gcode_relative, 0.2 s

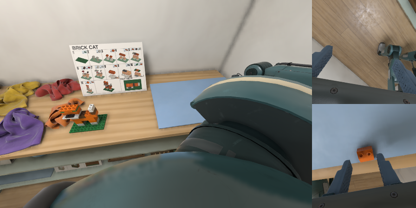R 80 -571 61, 0 0 -100, -53 -85 0, 46. L 336 469 225, 0 0 -100, 0 -100 0, 110. Base. Head -44 46. Camera 87 -56 464, 50 -48 -72, -69 -72 0

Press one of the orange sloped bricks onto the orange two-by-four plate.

T1 G91 G1 X-2.4 Y-1.9 Z-4.7 A0.0 B0.1 C-0.2 S45.7
